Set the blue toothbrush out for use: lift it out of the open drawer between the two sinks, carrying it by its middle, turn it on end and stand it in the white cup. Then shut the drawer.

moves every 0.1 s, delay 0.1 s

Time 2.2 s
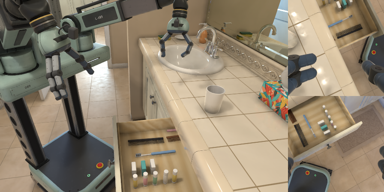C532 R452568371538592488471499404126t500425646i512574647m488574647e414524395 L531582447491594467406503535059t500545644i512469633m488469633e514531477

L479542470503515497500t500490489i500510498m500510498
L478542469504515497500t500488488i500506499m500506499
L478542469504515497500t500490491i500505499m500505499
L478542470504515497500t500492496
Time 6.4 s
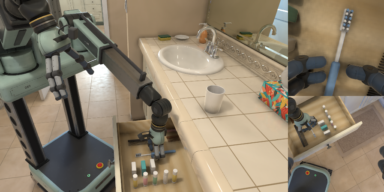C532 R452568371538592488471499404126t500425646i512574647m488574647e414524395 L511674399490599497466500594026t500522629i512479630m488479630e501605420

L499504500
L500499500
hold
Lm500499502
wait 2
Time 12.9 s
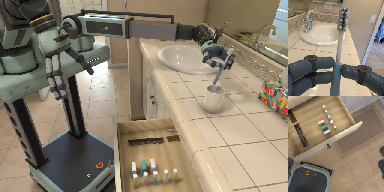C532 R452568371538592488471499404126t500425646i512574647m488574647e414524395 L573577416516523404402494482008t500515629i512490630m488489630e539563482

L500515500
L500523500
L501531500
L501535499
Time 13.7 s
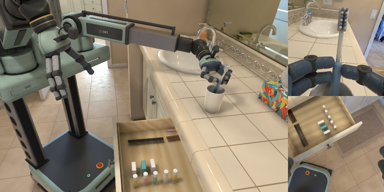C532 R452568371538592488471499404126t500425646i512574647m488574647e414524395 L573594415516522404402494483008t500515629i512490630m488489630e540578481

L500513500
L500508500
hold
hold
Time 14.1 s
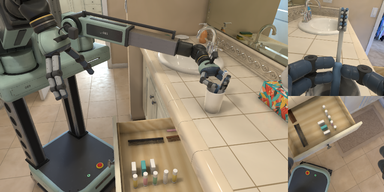C532 R452568371538592488471499404126t500425646i512574647m488574647e414524395 L573598415516522404402494483008t500515629i512490630m488489630e540581481

L500500500
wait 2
Lt500497499i500503499m500504498
Lt500501500i500501500m500501500
Lt500502500i500498500m500498500
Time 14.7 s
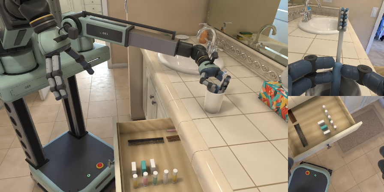C532 R452568371538592488471499404126t500425646i512574647m488574647e414524395 L573598415516523404402494483009t500515630i512490630m488489630e540581481

Lt500504500i500496500m500495500
Lt500509500i500487500m500488500
Lt500509500i500488500m500489500
Lt500505500
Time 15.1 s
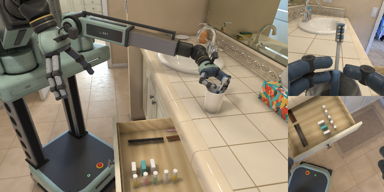C532 R452568371538592488471499404126t500425646i512574647m488574647e414524395 L573598415516523404402494483023t500522630i512483630m488481630e540581481

Lm500497500
hold
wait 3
L499498504
L498497509
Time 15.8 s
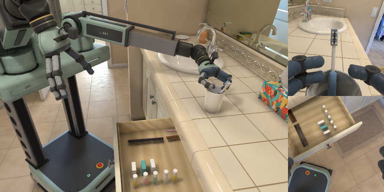C532 R452568371538592488471499404126t500425646i512574647m488574647e414524395 L573598415516523404402494483031t500525630i512477630m488476630e540581481

L496496517
L493495524
L487493529503501497500
L479491530507503495500
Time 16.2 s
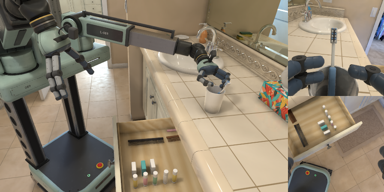C532 R452568371538592488471499404126t500425646i512574647m488574647e414524395 L572597421516523404402494483031t500525630i512477630m488476630e538580487

L468490523511506491500
L458492514515508489500
L449497501519510486500
L442504491522512485500
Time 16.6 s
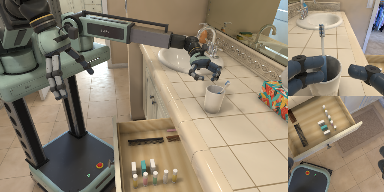C532 R452568371538592488471499404126t500425646i512574647m488574647e414524395 L561595428513533406401506489031t500525630i512477630m488476630e528571490

L439510483523513484500
L438517478524514485500
L439522476523514486500
L440526475522514486500
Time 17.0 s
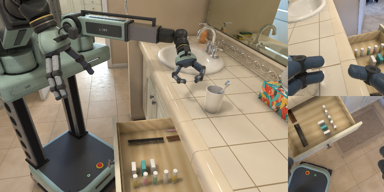C532 R452568371538592488471499404126t500425646i512574647m488574647e414524395 L542599422508554416403523506031t500525630i512477630m488476630e512565481

L440528475521515486500
L441529475521515487500
L441531475521515487500
L441532476521515487500
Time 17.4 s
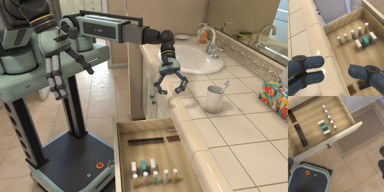C532 R452568371538592488471499404126t500425646i512574647m488574647e414524395 L523609415505571430410533528031t500525630i512477630m488476630e496565468

L441532477520515487500
L441532477519515487500
L440532477519515487500
L439532478519516486500
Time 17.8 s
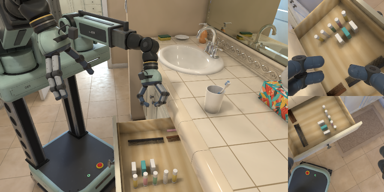C532 R452568371538592488471499404126t500425646i512574647m488574647e414524395 L504620407506584447422537550031t500525630i512477630m488476630e480568455

L439532478519516486500
L440533479519516486500
L440534478519516485500
L441535478519517485500
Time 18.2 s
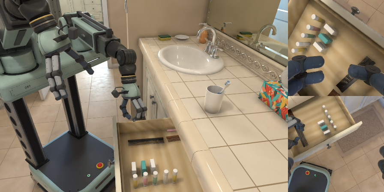C532 R452568371538592488471499404126t500425646i512574647m488574647e414524395 L485631400512593464438535570031t500525630i512477630m488476630e461573441

L442537478519517484500
L445540479520517484500
L450544479521516483500
L457547479522515483500
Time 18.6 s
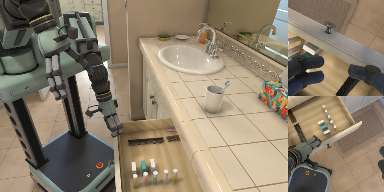C532 R452568371538592488471499404126t500425646i512574647m488574647e414524395 L467643394524595482458527587031t500525630i512477630m488476630e442582426

L467550480522514483500
L477550483521513483500
L487545487519511485500
L494537490515508488500
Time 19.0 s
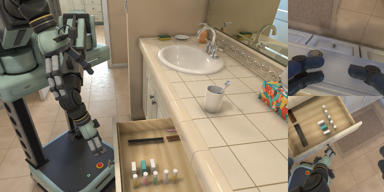C532 R452568371538592488471499404126t500425646i512574647m488574647e414524395 L457659388540592499476511597031t500525630i512476630m488476630e428598411

L499526494511505492500
L502516497506503495500
L502508499
L502503500501501499500
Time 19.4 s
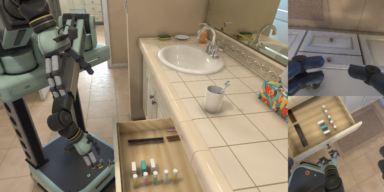C532 R452568371538592488471499404126t500425646i512574647m488574647e414524395 L456668386549587508483501598031t500525630i512477630m488476630e424606405

hold
hold
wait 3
L501499501
hold
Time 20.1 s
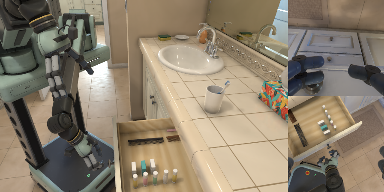C532 R452568371538592488471499404126t500425646i512574647m488574647e414524395 L457668386549587508483500599031t500525630i512477630m488476630e424606405

hold
L502499501
L503499501
L507499501
L510499502501500499500
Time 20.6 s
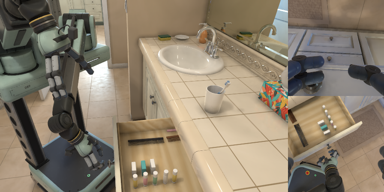C532 R452568371538592488471499404126t500425646i512574647m488574647e414524395 L458668386549587508483501599031t500525630i512476630m488476630e425606405

L517500503501500498500
L525500504501500497500
L534500506501500495500
L544500507501500493500
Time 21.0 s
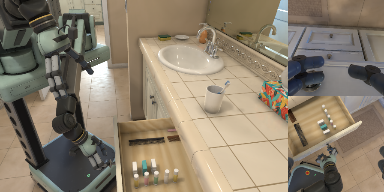C532 R452568371538592488471499404126t500425646i512574647m488574647e414524395 L464668387552585509484500599031t500525630i512477630m488477630e429607405

L551500509501500492500m500499501
L557500510501499491500
L560500510502499490500m500499502
L562500511502499490500
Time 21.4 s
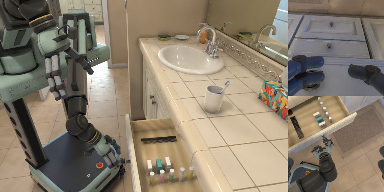C532 R452568371538592488471499404126t500425646i512574647m488574647e414524395 L481668390559580510483500599031t500525630i512477630m488477630e439610407

L563500511502500490500
L563500511501500490500
L563500511501500490500
L562500510501500490500m500498501
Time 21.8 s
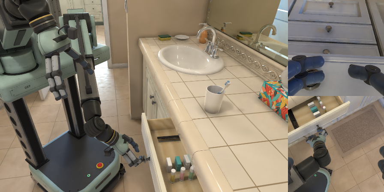C532 R452568371538592488471499404126t500425646i512574647m488574647e414524395 L501669394568573512483500599031t500525630i512477630m488477631e452614408

L561500510502500490500
L560500510502500490500
L556500510501500490500
L551499509501500491500
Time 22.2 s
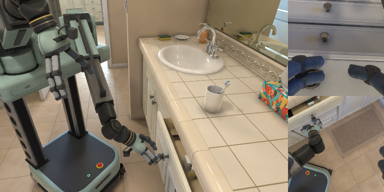C532 R452568371538592488471499404126t500425646i512574647m488574647e414524395 L520669397575564513483499599031t500525630i512477630m488477631e464619410

L541499507501500493500
L532499505501500495500m500497501
L521500503
L513500502500500498500
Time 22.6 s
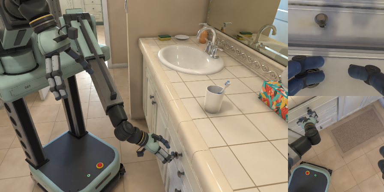C532 R452568371538592488471499404126t500425646i512574647m488574647e414524395 L531668399579559514484499599031t500525630i512477630m488477631e472622411

hold
Lm500496501
hold
hold
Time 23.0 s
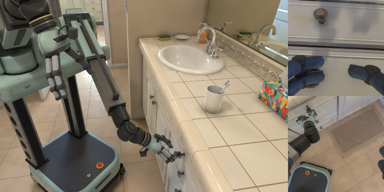C532 R452568371538592488471499404126t500425646i512574647m488574647e414524395 L533669399580558514484500599031t500525630i512477630m488477630e473622411

L501499500
L503499500m500496501
L505499500
L506499501
L507499501
L507500501
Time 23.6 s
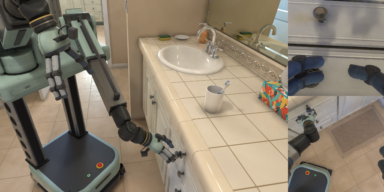C532 R452568371538592488471499404126t500425646i512574647m488574647e414524395 L535668399580558514484500599032t500525630i512477630m488475631e475622411

L506500501m500501500
L507499501m500502500
L500499501
Lm500502501
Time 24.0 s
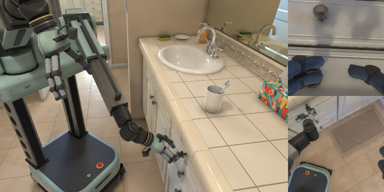C532 R452568371538592488471499404126t500425646i512574647m488574647e414524395 L536669399580558513484500599032t500525630i512477630m488475630e476622411

L499499501
hold
hold
hold
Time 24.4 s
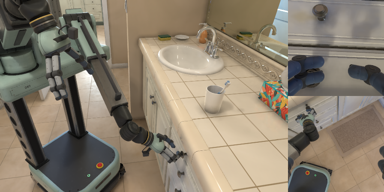C532 R452568371538592488471499404126t500425646i512574647m488574647e414524395 L536668399580558514483500599031t500525630i512477630m488477631e476622411

L495499500t500507500i500493500m500492500
L490499499t500511505i500485508m500485508
L479498497t500513508i500487508
L469496495
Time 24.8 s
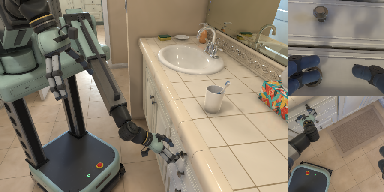C532 R452568371538592488471499404126t500425646i512574647m488574647e414524395 L533668399580558514484500599053t500535634i512465637m488465637e473622411

L459492494
L452487493
L451484493
L454482493
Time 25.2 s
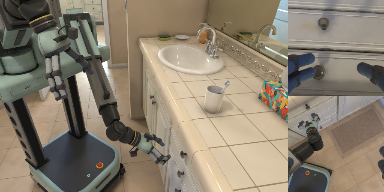C532 R452568371538592488471499404126t500425646i512574647m488574647e414524395 L519665397580558513484500599060t500539638i512462638m488462639e461619409

L463485494
L474488496
L485493498
hold
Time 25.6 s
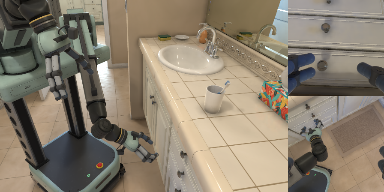C532 R452568371538592488471499404126t500425646i512574647m488574647e414524395 L509661395580558513484500599060t500539638i512462638m488462639e452615408

hold
hold
hold
hold
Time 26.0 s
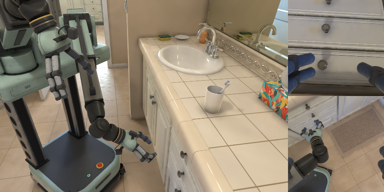C532 R452568371538592488471499404126t500425646i512574647m488574647e414524395 L508661395580558514483500599060t500539638i512462638m488462639e452615408

hold
hold
hold
hold
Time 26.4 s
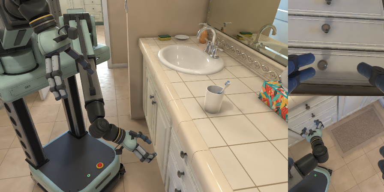C532 R452568371538592488471499404126t500425646i512574647m488574647e414524395 L508661395580558514483500599060t500539638i512462638m488462639e452615408

hold
hold
hold
hold
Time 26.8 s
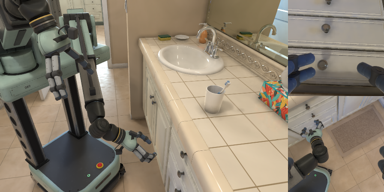C532 R452568371538592488471499404126t500425646i512574647m488574647e414524395 L508661395580558514483500599060t500539638i512462638m488462639e452615408

done
